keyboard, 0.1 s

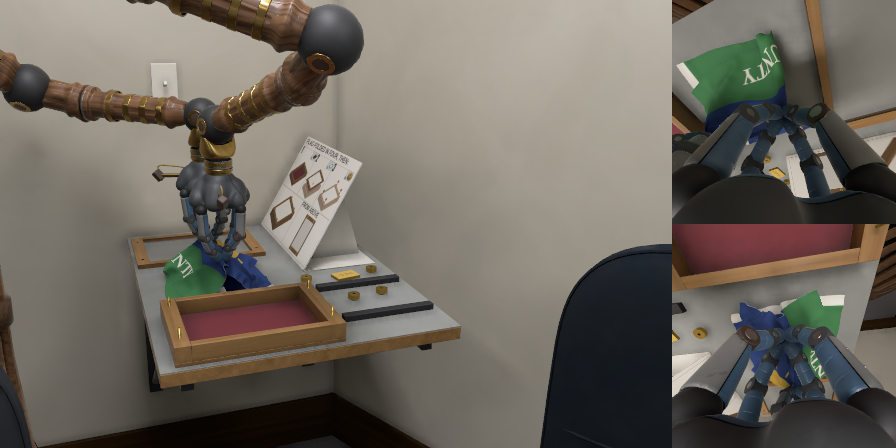R -246 486 1404, 0 100 1, -84 0 54, 0, tips 0 -10 178, 12 2 179, 0 10 176, -12 3 179. L -302 486 1541, 1 100 1, -71 0 70, 5, tips 0 10 179, 11 -4 179, -1 -15 175, -12 -3 179. Base. Camera 587, 0 29 96, 100 -1 0

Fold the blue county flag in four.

R> r1 x1 L> r1 x5
